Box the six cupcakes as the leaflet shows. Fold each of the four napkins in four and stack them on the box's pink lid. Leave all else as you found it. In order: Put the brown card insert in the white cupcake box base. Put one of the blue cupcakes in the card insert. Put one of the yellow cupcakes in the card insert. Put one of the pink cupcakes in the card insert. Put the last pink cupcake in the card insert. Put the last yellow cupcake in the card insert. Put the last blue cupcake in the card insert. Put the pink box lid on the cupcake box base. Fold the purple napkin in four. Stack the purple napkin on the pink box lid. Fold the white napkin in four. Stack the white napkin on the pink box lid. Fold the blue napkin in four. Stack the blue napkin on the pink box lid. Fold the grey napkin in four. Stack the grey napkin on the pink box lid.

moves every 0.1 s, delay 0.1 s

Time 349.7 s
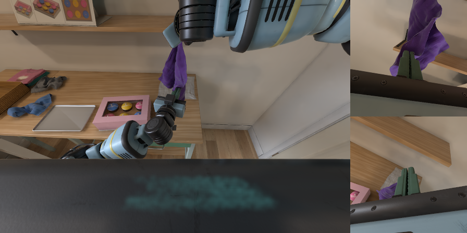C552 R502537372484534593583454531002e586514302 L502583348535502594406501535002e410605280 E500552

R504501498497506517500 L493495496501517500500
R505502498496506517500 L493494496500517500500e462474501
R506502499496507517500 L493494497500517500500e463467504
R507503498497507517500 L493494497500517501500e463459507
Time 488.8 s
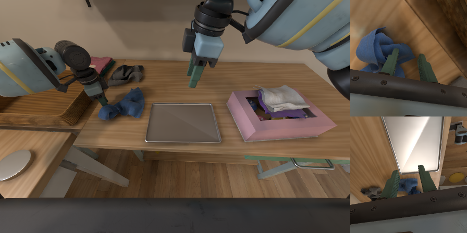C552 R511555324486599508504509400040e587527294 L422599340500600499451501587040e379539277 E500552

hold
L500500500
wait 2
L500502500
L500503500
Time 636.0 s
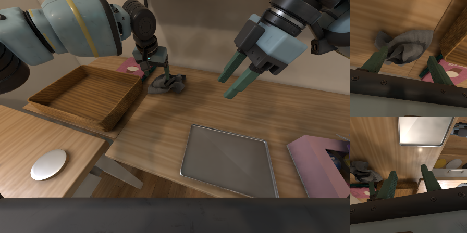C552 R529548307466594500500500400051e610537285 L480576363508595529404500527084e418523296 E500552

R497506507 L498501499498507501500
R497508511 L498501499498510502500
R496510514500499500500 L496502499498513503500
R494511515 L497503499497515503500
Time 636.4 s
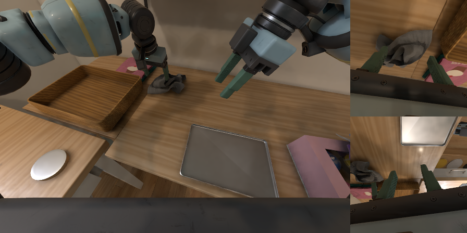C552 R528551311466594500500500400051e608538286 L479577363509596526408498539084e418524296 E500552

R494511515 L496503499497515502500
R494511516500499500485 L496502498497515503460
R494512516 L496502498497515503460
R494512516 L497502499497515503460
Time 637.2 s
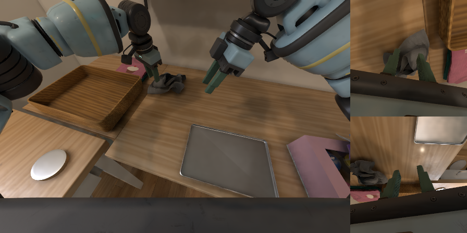C552 R523561324467594499503500400036e601543290 L475579362509599512435497576036e421527297 E500552

R494511516500499500500e492501504 L495503499498515503500
R495510516 L496501499498515503500
R494511515 L496503499497515503500
R494512515 L497504499497515503500
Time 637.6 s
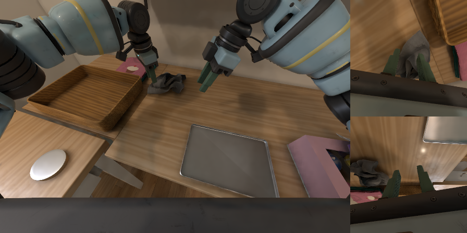C552 R521566331467595499504500400036e597544292 L473579361507600506455497589036e423527298 E500552

R494511516500499500500 L496503499497515503500
R493511516 L496503499498515503500
R493511516 L496504500499515503500
R493511516 L496505501500515504500
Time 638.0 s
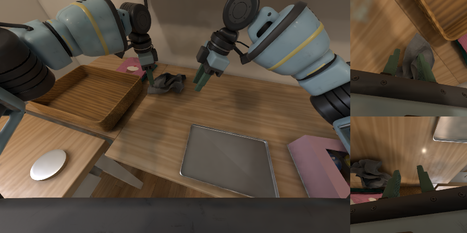C552 R518571338467595498505500400036e591546294 L472581361503600501477499597036e426529298 E500552

R493510516 L497504501501515504500
R492510515501499499500 L497504501501515504500
R492510515 L496504501501515504500
R492510516 L496505502501515504500
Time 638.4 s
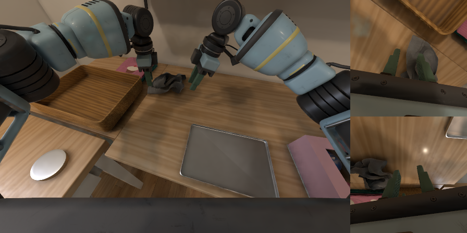C552 R514576345468595498506500400036e585546296 L470583362497600502500498600036e427530298 E500552

R492510516500500500500 L497505502501515504500
R492510516 L497505502502515504500e500497500
R492509516500499500500 L497505501502515504500
R492509515 L497504502501515504500
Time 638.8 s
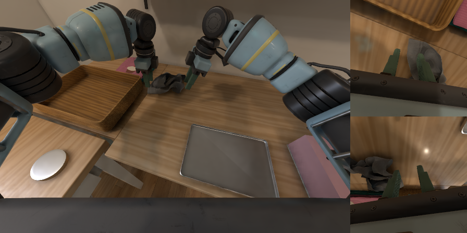C552 R511580352468595498506500400036e577547298 L469585362492600505523497597036e427529298 E500552

R492510515 L497506502501515504500
R492510516 L498506502501515504500
R492510516 L497505502501515504500
R492509515501499499500 L497504502501515504500
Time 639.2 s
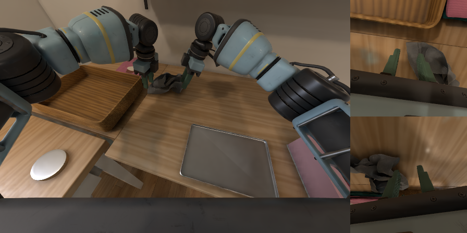C552 R507584359468595497507500400036e568547299 L468587363487599509545498589036e427530299 E500552

R493509514 L498504502501513503500
R494508512 L498504502501511503500
R496506509500500500500 L499503501501508502500
R497503505 L500502500500505501500
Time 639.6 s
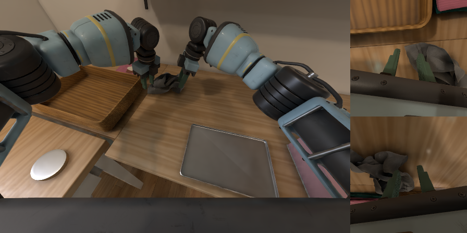C552 R505588365469595498508500400036e559545299 L467589364484598513561500579036e426531299 E500552

hold
R500500501 L500500500
hold
hold
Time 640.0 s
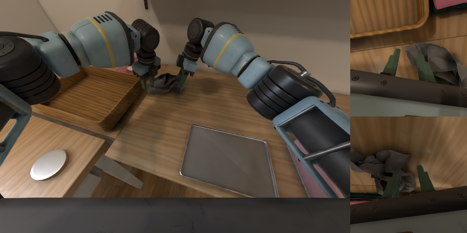C552 R504589366469595498508500400036e558545299 L467589364484598513564500577036e426531299 E500552

R499502500500500499500 L500502500500500499500
R500505500500499498500 L499504500499501499500
R500507500500499496500 L499507500498502498500
R500509500501499496500 L500509501498502497500
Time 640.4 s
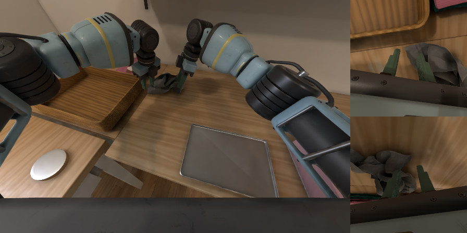C552 R504590366471596497509500400036e556545299 L466591364485598512564500577036e425532299 E500552

R499510500501498496500 L500510500498502497500
R500511500500498495500 L500509500497502497500
R499510500500498495500 L499509500497503497500e500502500
R500510500501498495500 L499510500497502497500e500504500
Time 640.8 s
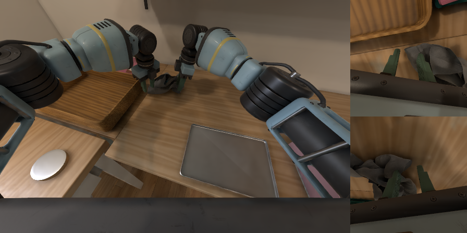C552 R504594366478598497511500401036e551546299 L466595364490599508567500574036e425535299 E500552

R500511500501498495500 L499509500498502497500e498505500
R500511500500498496500 L500509500498502497500
R499507500500499497500 L499506500498502497500
R500506500501500497500 L500506499
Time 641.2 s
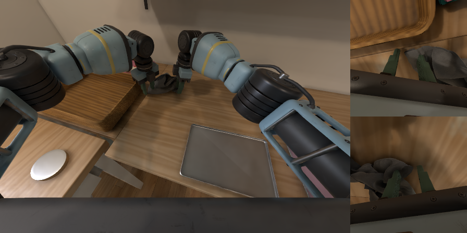C552 R504599366484599497514500401036e547546298 L466599364495600505569500572036e424537299 E500552

L500503500499501499500
hold
hold
hold
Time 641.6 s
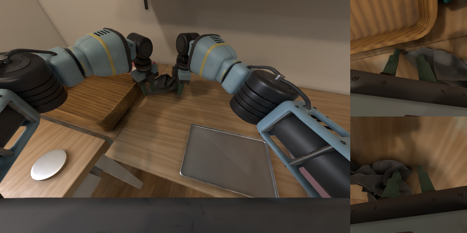C552 R504600366486599498514500401036e547547298 L466600364497600504570500571036e425538299 E500552

hold
R500502500 L500501500
R500503500 L500502500
R499503500 L500503500
R499502500 L500503500
R499503500 L500503500
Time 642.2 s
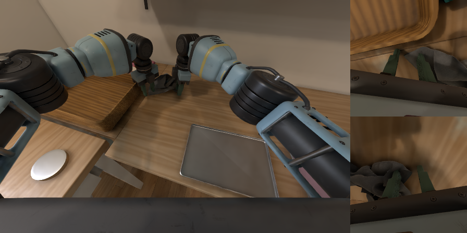C552 R504601366486599498514500401036e547547298 L466601364496600504570500571036e425539299 E500552

R500503500 L500503500
R500503500 L500503500
R500503500 L500503500
L499503500
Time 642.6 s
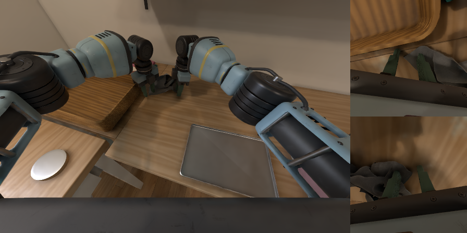C552 R504602366486599499514501401036e547548298 L466602364497600504570500571036e424539299 E500552

hold
hold
R500503500
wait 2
R500503500499500500496 L500504500500499501495
hold
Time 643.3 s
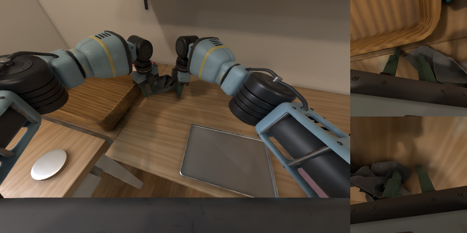C552 R504602366486599499514501401032e546548298 L466602364497600505570499572031e424539299 E500552

L499503500499500500500
hold
R500503500499499500495 L499504500499500501495
hold
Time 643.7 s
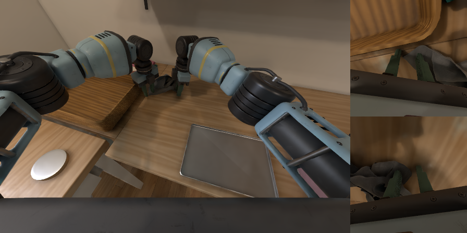C552 R504602366486599499515501401027e545548298 L466602365497600504570499572026e425539299 E500552

R500503499499500500496 L499503500500500500494
hold
hold
L499503500499500501500
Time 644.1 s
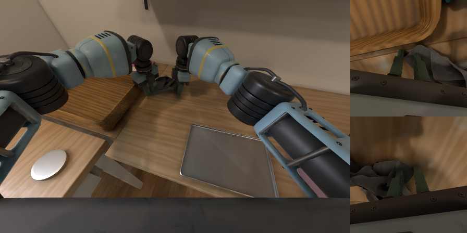C552 R504602366486599498515501401023e545548298 L466602364497600505570499572021e424539299 E500552

R500503499499500500495 L499503500499500501496
hold
R500503500 L499504499
hold
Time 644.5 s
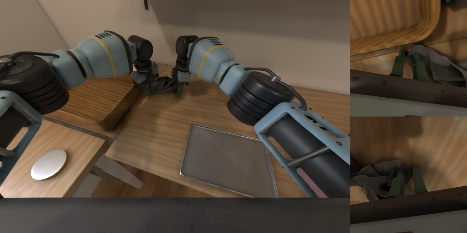C552 R504602366486599498515500401018e545547298 L466602364497600504570499572017e424539299 E500552

R500503500500500500493 L499504500500501500494
hold
L499503500499500501500
hold
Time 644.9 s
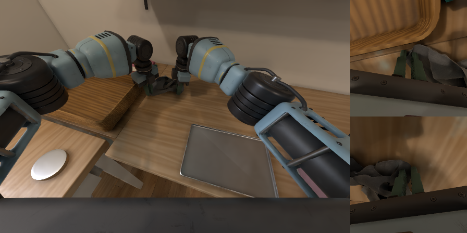C552 R503602366486599499515501401012e546548298 L466602365497600504570499571011e424539299 E500552

R500503499499500500497 L499503500499500501497
L499504500500500500500
hold
R500504500
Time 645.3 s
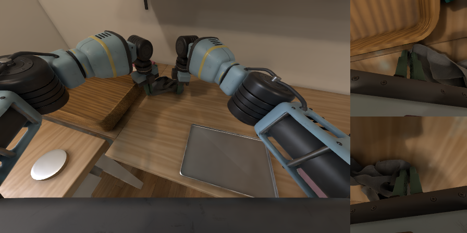C552 R503602366486599498515500401008e546548298 L466602365497600505570499571007e424539299 E500552

R500504500500500500497 L499503500499500501497
R500503500
R500503500499500500505 L500504500500500500505
L500504500500500500500
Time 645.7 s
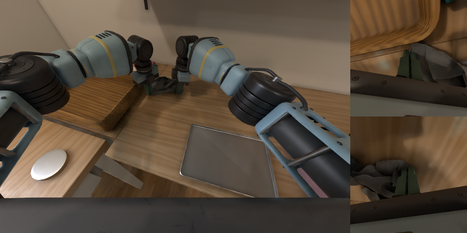C552 R503602366486599498515500401004e546548298 L466602365497600504570499571004e424539299 E500552

R500503501500500500495 L500503500500500500495
hold
hold
hold
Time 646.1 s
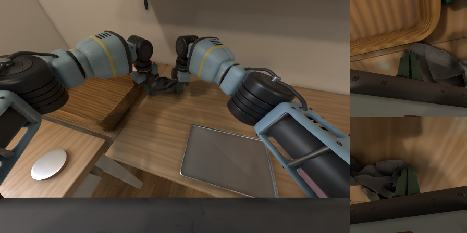C552 R503602366486599498515500401002e546548298 L466602364497600505570499571002e424539299 E500552

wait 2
R501502500 L500502500
R501500500 L500501499
R501496499 L500497499
R501492497 L500493498499500500500
R502489493500501500500 L501491496499499500500
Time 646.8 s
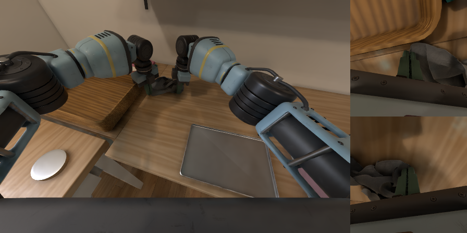C552 R504600365486599498515500401002e549548298 L466600364497600504570500572002e424538299 E500552

R503489490499502501500 L502490494499498499500
R503491489499502502500 L502490492498497498500
R503492488500502502500 L501491491497497498500
R503492488500502501500 L501492491497497498500
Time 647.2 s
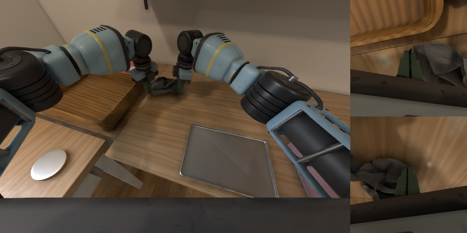C552 R505596361485599498512500401002e559549299 L467596361498600502567500574002e421537298 E500552

R503492488499502501500 L502492491498496497500
R503493488499502502500 L502492491498496497500
R504493488499503502500 L502492491497497498500
R504492488499503502500 L502492492497497498500
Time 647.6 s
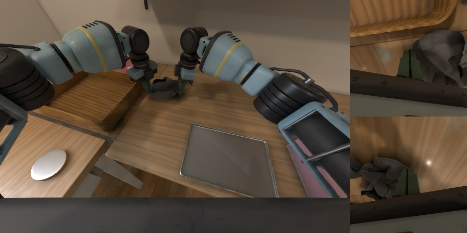C552 R506593356482598498509500400002e567550299 L467593357502600498563500577002e418535298 E500552

R503492489500502502500 L502492492498496497500
R502493490500502501500 L501492492498496498500
R502494491 L501493493498497498500
R502496493499501501500 L501496495
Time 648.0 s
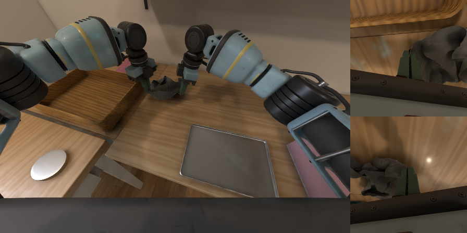C552 R507589351480598499505500400002e573551299 L468589353505600495559501581002e416534297 E500552

R501498496 L500498497499499499500
hold
hold
R500500500
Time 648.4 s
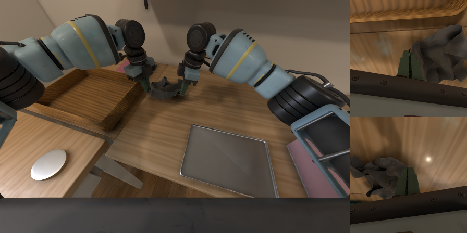C552 R508589349480598499504499400002e574551298 L468588352507600494558501581002e415534297 E500552

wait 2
R500499498 L500499498
R501498496500500501500 L499498496500499499500
R502497492500501502500 L498496493499497498500e491495497
R502495489e512499498 L498495489498497498500
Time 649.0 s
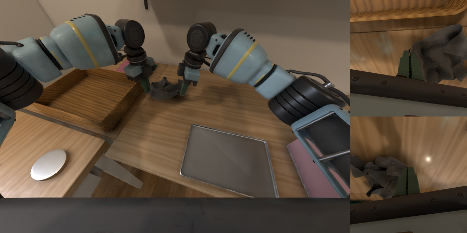C552 R508588347478598499504500400002e576551298 L468588350509599494557500582002e413533296 E500552

R502493486500501502500e513499498 L498493486498497498500
R502492485500501503500e515500497 L498492484498496497500
R502493484500501503500 L497492484498495497500
R502492484500501502500 L497492484498496497500
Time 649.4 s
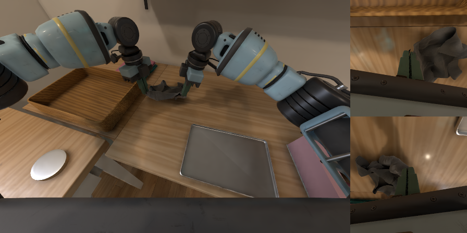C552 R509585342475597499502500400002e582551297 L467585345512599492552500585002e406532294 E500552

R502492484500501502500 L498491484498496496500
R503491485500501503500 L498491485498496496500
R503490485500501503500 L497490486498496497500
R503489486499501503500 L498489486498495497500
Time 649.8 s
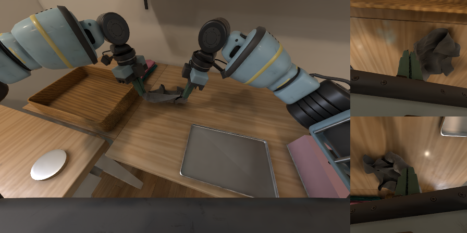C552 R510581335471596500501501400002e588552295 L466581338518598490547500588002e399531291 E500552

R503488487499501502500 L498488486499495497500
R503488487500501502500 L497488487499495497500
R503487488500501502500 L498486488498494497500
R503486489500501502500 L499485489498494497500e490492492
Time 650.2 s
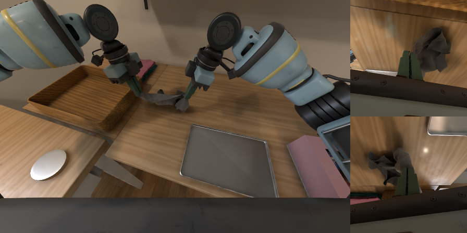C552 R511576329468595501499500400002e592551294 L465576332524597490540500592002e394530287 E500552

R503485490500500502500 L498485490499494497500
R503484491500500502500 L498485491499494497500
R503484492500501502500 L498484492499494497500
R503484492 L498484492499494497500
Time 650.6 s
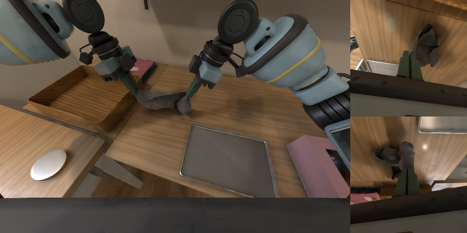C552 R512569325464593501498501400002e594550293 L465569327530595491531499595002e389527284 E500552

R504484492499500501500 L498484492499494497500
R504483492499500502500 L498484492499494497500
R504484492500501502500 L497484493499494497500
R504483492500501501500 L497483493499494498500
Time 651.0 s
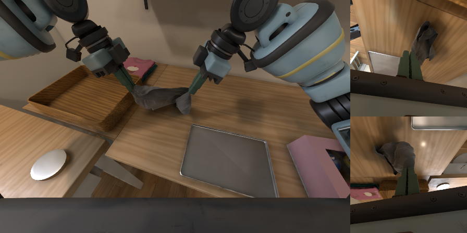C552 R512562321461592501498500400002e596547292 L465562324535593493522499598002e386525281 E500552

R504483493500501501500 L498483492499494498500
R504484493500501501500e506490498 L497484493499494498500e493492492
R504486493500500501500 L497486494499495498500e493493492
R504487494500500501500 L497487494499496498500e494494493
